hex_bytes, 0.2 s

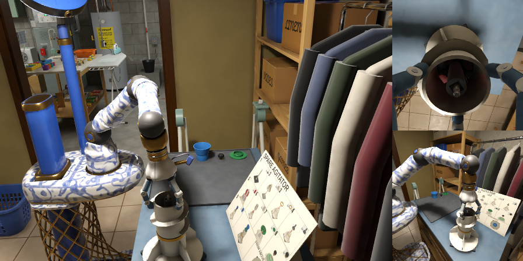R -110 573 806, 10 99 -1, -28 2 -96, 84, tips 0 -52 146, 43 25 146, -42 25 146. Base. Camera 803, -2 39 92, 100 4 0

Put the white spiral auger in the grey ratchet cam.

7F27FC820800800800830800800800800800800800800800800800800
